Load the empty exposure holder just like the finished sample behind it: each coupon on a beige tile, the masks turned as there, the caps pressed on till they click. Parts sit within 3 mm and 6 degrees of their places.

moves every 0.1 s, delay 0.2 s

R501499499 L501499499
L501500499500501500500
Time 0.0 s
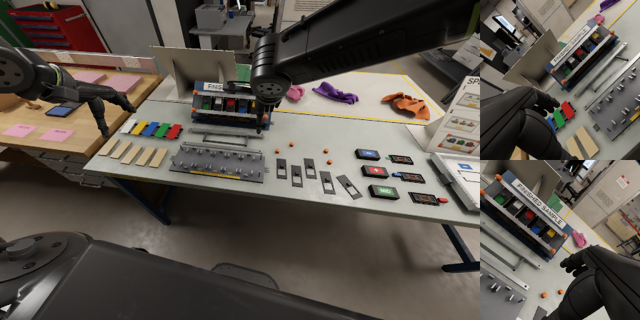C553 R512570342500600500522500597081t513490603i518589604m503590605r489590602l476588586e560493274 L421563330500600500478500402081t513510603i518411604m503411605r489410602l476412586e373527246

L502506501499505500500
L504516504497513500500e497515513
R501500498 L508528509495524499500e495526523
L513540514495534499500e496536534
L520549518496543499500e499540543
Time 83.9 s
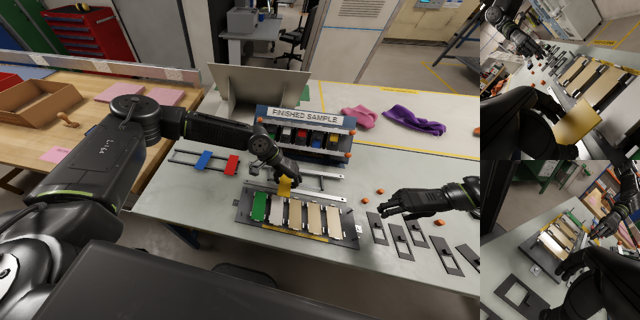C553 R607613287500600500402500519049t513509605i520570605m505571606r492534556l482532550e625550214 L541619313511599499405511529035t512486604i520438605m505438605r492465548l482466544e447555321

L563502447500496496500
L556505451500496496500e553522484
L542508462500497496500t500484497m500508498r499499499l500499499e539533484
L528511474e524537486
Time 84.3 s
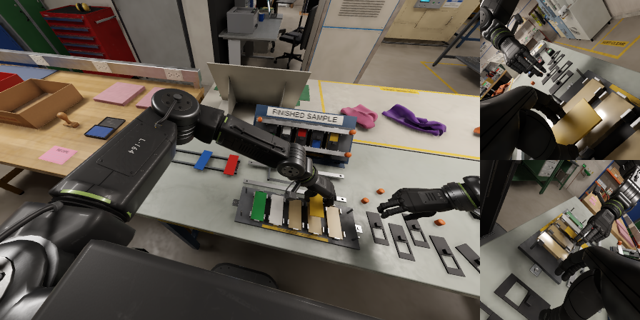C553 R607612287500600500402500519049t513509605i520570605m505571606r492534556l482532550e625550214 L562619297514599499404514524035t512486604i520438605m505438605r492465548l482466544e468555318

L515509486
hold
hold
hold
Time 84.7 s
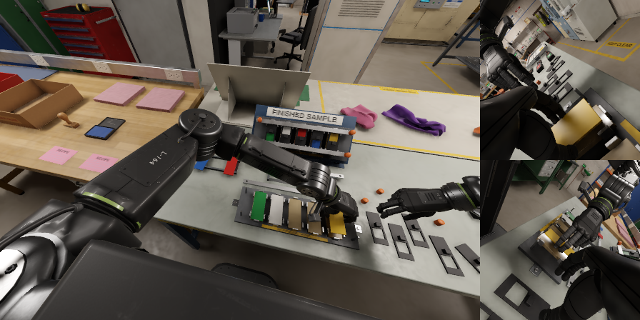C553 R607612287500600500402500519049t513509605i520570605m505571606r492534556l482532550e625550215 L572622289516599499404516523035t512486604i520438605m505438605r491465547l482465543e473563316

hold
hold
hold
hold
L498499499
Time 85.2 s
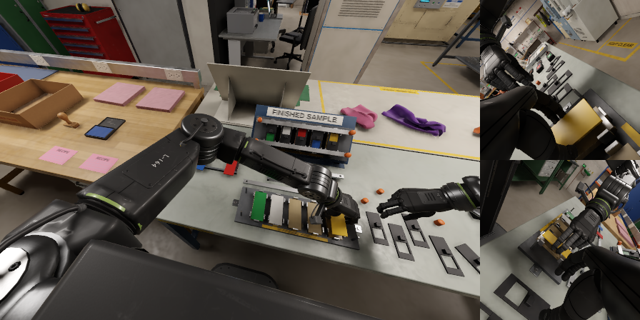C553 R607612287500600500402500519049t513509605i520570605m505571606r492534556l482532550e625550214 L572623289517599499404517522035t512486604i520438605m505438605r491465547l482465543e473564315

R498499500 L498499499500499500500
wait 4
Rt500499500i500501500m500499499 L498500499
Rt500495501i498506501m500490496
Rt500489500i496513500m499475483
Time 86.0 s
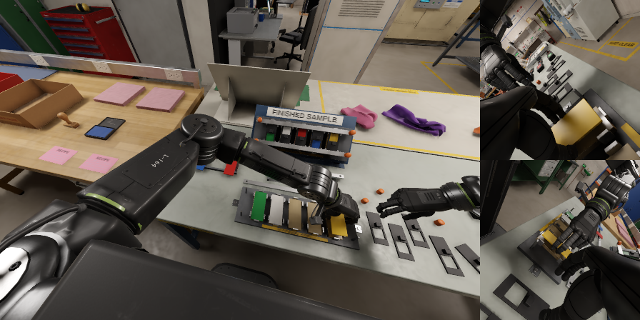C553 R607612288500600500402500519049t513508605i520570605m505570605r492534556l482532550e625550215 L572623289517599499404517521035t512486604i520438605m505438605r491465547l482465543e473565315

Rt500484499i495516499m500470469
Rt500486498i495513498m500478466
hold
hold
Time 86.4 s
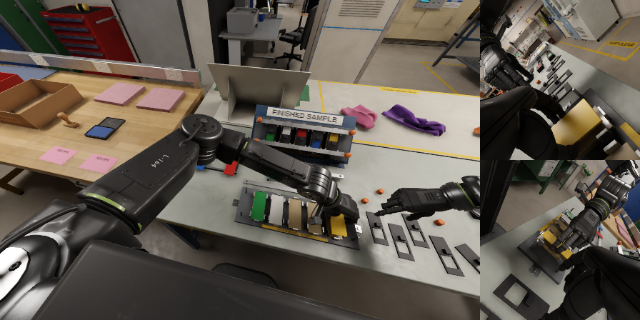C553 R607612288500600500402500519058t513493604i515587605m505539576r492534556l482532550e625550215 L572623289517599499404517522035t512486604i520438605m505438605r491465547l482465543e473565315

Rm500499495
Rm500500496
hold
hold
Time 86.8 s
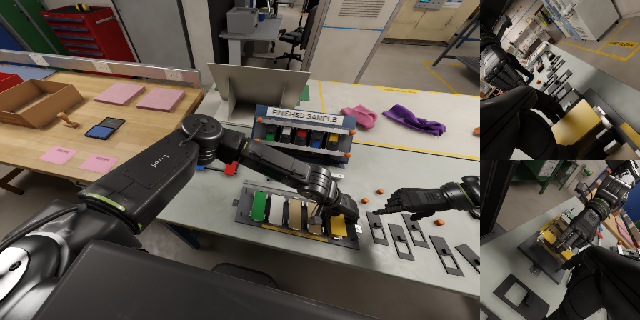C553 R607612288500600500402500519060t513490603i513588604m505537564r492534556l482532550e625550215 L572623289517599499404517521035t512486604i520438605m505438605r491465547l482465543e473565315

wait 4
Lt502484497m500508497r500499500
R499500499t500507501i499497501
R499507499t500512501i499491501 L499504499502500500500
R499515498t500515501i500488501 L498508498504500499500e500513497
R499521498t500512500i500489500 L498508498e498518496
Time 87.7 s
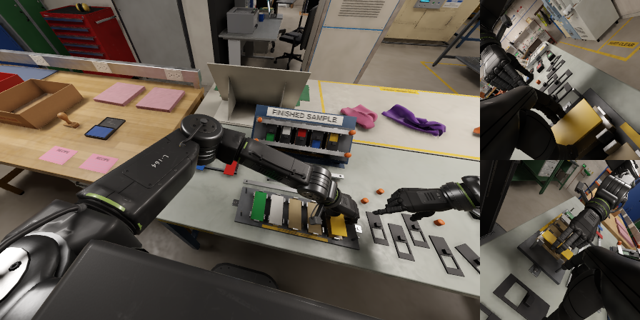C553 R607612288500600500402500519058t513491604i513587605m505537563r492534556l482532550e625550215 L572623289517599499404517522035t512486604i520438605m505438605r491464547l482465543e473565315

R499523499t500512500i500490500 L498505497e497518496
R498517499t500513500i500489500 L497503496e496514497
Rt500513500i500489500 L496503495e496514497
Ri500489500 L494503496501499501500e496511498
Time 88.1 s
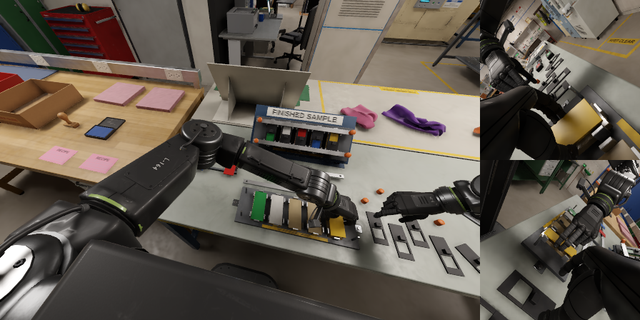C553 R607619287500600500402500519032t513509605i513571606m505537563r492534556l482532550e625551217 L572625289518598502404517522035t512485604i520438605m505438605r491464547l482465543e472570314

R499501499t500501499i500496499 L494503498501499503500e497511497
Rt501507498i501491498m501500498r500500498l501501499 L496502499501500507500t505485498i499508499m500510498e504508496
Rt500501500i500497500m501500500r500499500l501500500 L498502499500500511500e512504494
Rt500503500i500495500 L500503499500500513500e517503492
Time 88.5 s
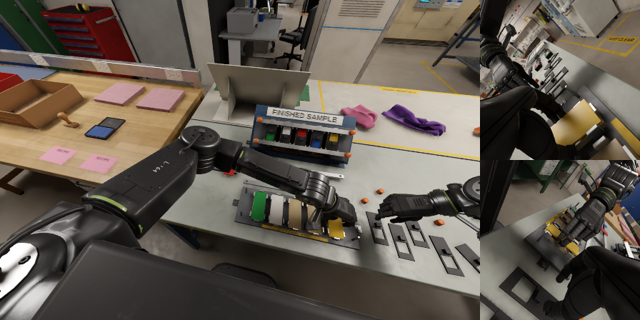C553 R607621287500600500402500519017t513519604i513561606m505537562r492534556l482532550e625552217 L571626288517599503404515522035t511485604i520437605m505437605r491464547l482465543e471572314

Rt499498501i499502501m500500501r500500501l500500501 L501504499500500513500
Rt500502500i500498500 Le514502493
Rt500499500i500502500
Ri500501500
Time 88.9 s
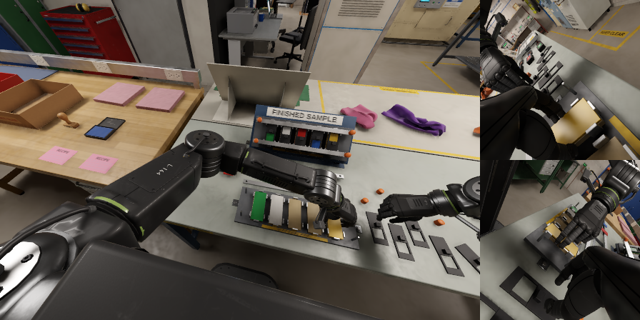C553 R607621287500600500402500519012t513522604i513556605m506537562r492533555l482533550e625552217 L571627288504600503402503522035t512484604i519437606m506437606r491464547l482465543e475573312

hold
hold
R498505498 Lt502489498i500506499m499507498e501504498
R498512497 L498500499t501496500i500502500m500502500e501507497
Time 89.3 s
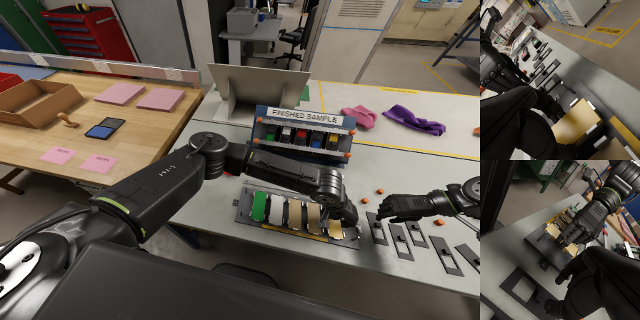C553 R607621287500600500402500519014t513521604i513558605m506537562r492534556l482533550e625552217 L571627288500600503402500522035t512485605i519437606m506437606r491464547l482465543e476574311

R498518497 Lt500501500i500499500m500499500e501507497
R498520498 Lt500501500i500499500
R499518499 Lt500502500i500498500m500498500
R499513499 L499498499t500502500i500498500m500498500
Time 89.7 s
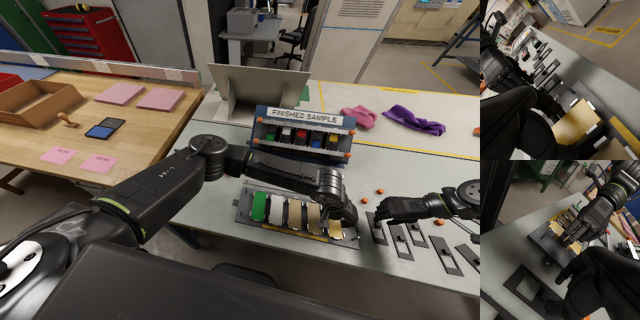C553 R607626287500600500402500519014t513521604i513558605m506537562r492534556l482533550e625552218 L571627288500600504402500522038t512487605i519436606m506436606r491464547l482465543e476575310

R499508499 L499490499t500505500i500494500m500494500r500501501l500500501e501500500
L496480500r500500503l501502502e498498502
L483475508t501503500r500501503l500501503e485494509
L467476517r500502504l501502504
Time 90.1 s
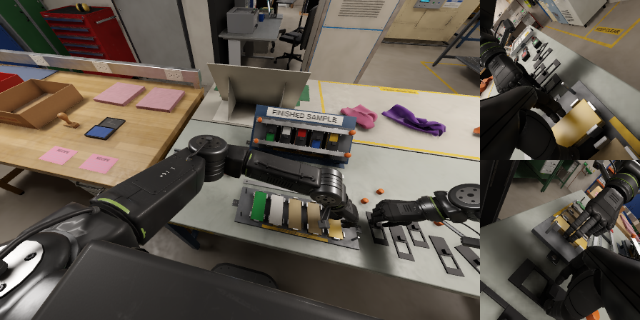C553 R607629287500600500402500519014t513521604i513558605m506537562r492534556l482533550e625553219 L571625288500600504402499522047t512490605i519431606m506431606r491464548l482466544e476575310

L448483529r500501505l500501505
L433490537r500501504
L423495542499501501500r500500503
L419498544
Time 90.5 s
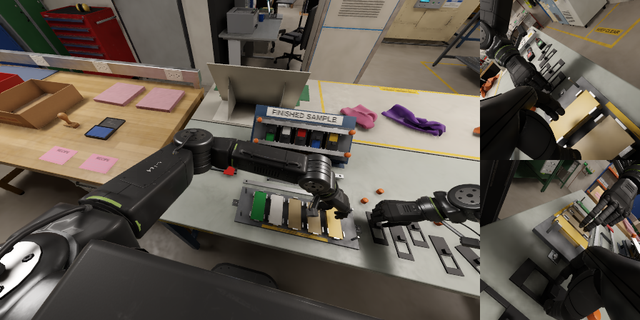C553 R606629287500600500402500519014t513521604i513558605m506537562r492534556l482533550e625553219 L558619296501600504402500522050t513492605i519429606m506429606r491466554l482468549e462573316

L418499545r500500501e419489503
L418499545e419489496
L418499546499500501500e423488490
L417499546e427489484
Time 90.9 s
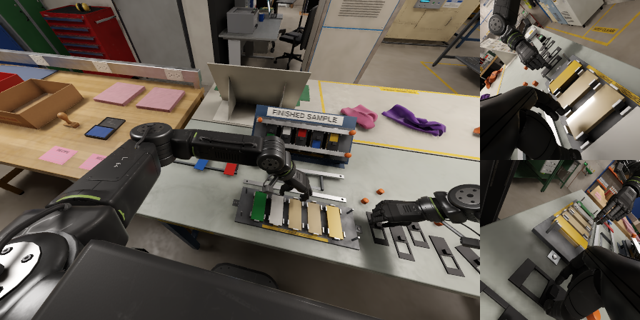C553 R607629287500600500402500519014t513521604i513558605m506537562r492534556l482533550e626553219 L533619310500600503403500522050t513492605i519429606m506429606r491466555l482468550e436571318

L417500546e431489479
L417500545499500500500e439490476
L417500545e446490475
L417500546499500500500
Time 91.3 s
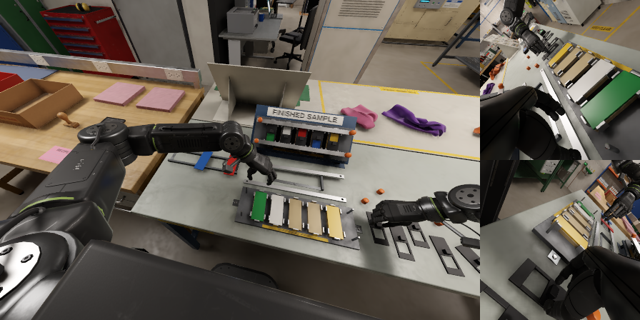C553 R607629287500600500402500519014t513521604i513558605m506537562r492534556l482533550e626553219 L508618324500600502403500522050t513492605i519429606m506429606r491466555l482468550e414567312

L417500546
L418500546
L421501544499501501500
L427502540e484493488
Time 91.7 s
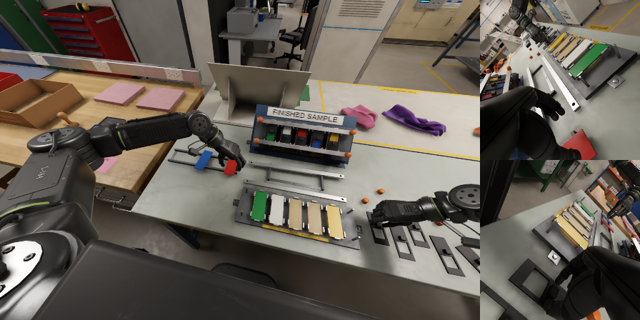C553 R607629287500600500402500519014t513521604i513558605m506537562r492534556l482533550e626553219 L485618337501600502403500522050t513492605i519429606m506429606r491466555l482468550e403565306

L440504532e491493494
L456505524500500500500e496495498
L473504514
L486502507
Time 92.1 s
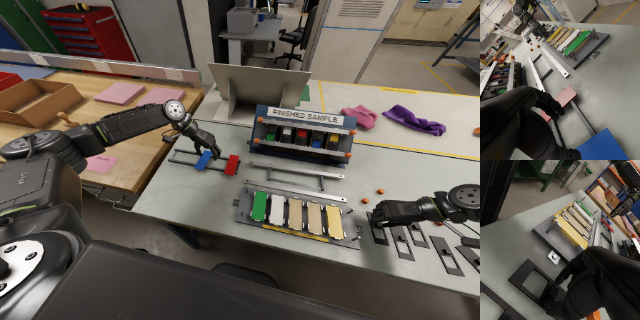C553 R607629287500600500402500519014t513521604i513558605m506537562r492534556l482533550e626553219 L462619350500600500403500523050t513492605i519429606m506429606r491466555l482468550e396563301

hold
hold
hold
hold
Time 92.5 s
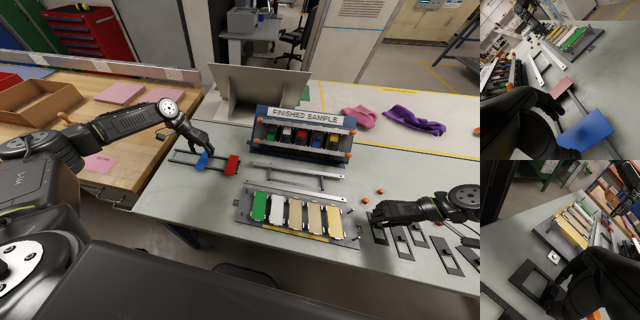C553 R607629287500600500402500519014t513521604i513558605m506537562r492534556l482533550e626553219 L459620352500600501403500523050t513492605i519429606m506429606r491466555l482468550e395563300

Rt500504500i500495500
R499499499
Ri500495500
Rt500503500i500495500
Rt500503500i501495500
Rt500503500i501495500
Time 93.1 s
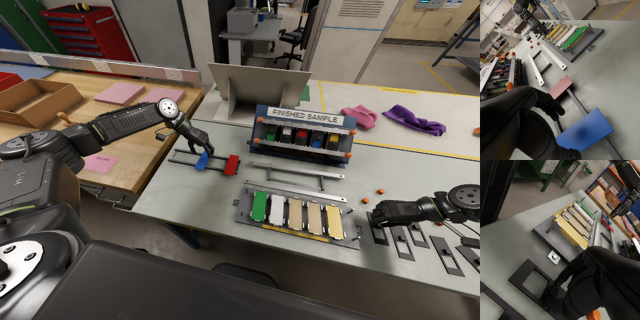C553 R607629287500600500402500519008t513524604i513553605m506537562r492534556l482533550e626553219 L459620352500600501403500523050t513492605i519429606m506429606r491466555l482468550e395563300

Rt500501500i500497500
Rt500504499i500494498r500500499l500500499
Rt501510497i502489496m500500497r500500497l500500498
R499498499t501515495i502486494
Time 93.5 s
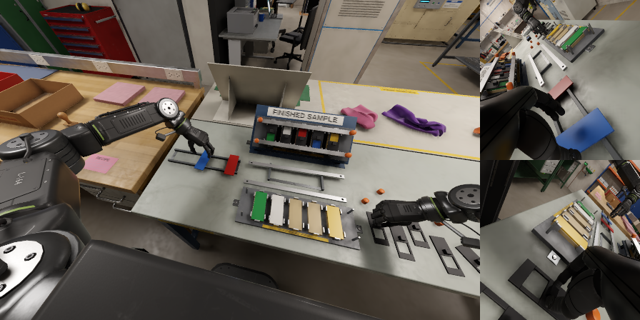C553 R607629287500600500402500519005t513525604i513549606m506537562r492534556l482533550e626553219 L459620352500600501403500523050t513492605i519429606m506429606r491466555l482468550e395563300

R499490499l501500498
R496480499t501515495i502486494m500500497r500500498l501501498
R482468502501501501500r500500498
R464461505m500500497r500500498l500500498
